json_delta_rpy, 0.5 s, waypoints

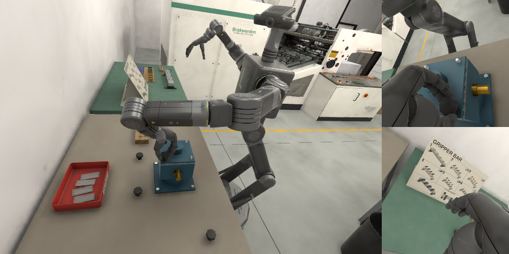R 333 -385 365, 0 0 -100, 100 0 0, 96, tips 15 -12 123, 21 106 124, 4 106 125, -13 107 122, -28 104 102. L 421 438 181, 0 0 -100, 72 70 0, 24, tips 14 -27 124, 24 -66 125, 5 -66 125, -10 -42 56, -22 -41 51. Base. Camera 373 945 641, -5 -84 -54, -99 -2 13

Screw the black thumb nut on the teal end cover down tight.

{"right": {"position": {"x": -0.6, "y": -0.1, "z": -0.1}}, "left": {"position": {"x": -0.6, "y": -0.4, "z": -0.4}, "rotation": {"roll": -0.2, "pitch": 0.1, "yaw": -7.7}, "grip": 0.31, "thumb": {"thumb_x": 0.4, "thumb_y": 3.0, "thumb_z": 0.4}, "index": {"index_x": 0.1, "index_y": -2.7, "index_z": 0.0}, "middle": {"middle_x": 0.0, "middle_y": -3.9, "middle_z": 0.3}, "ring": {"ring_x": -0.1, "ring_y": -0.1, "ring_z": -0.4}, "little": {"little_x": 0.3, "little_y": 0.0, "little_z": 0.1}}, "base": {"forward": 0.0, "left": -0.1, "turn_left": 0.0}}
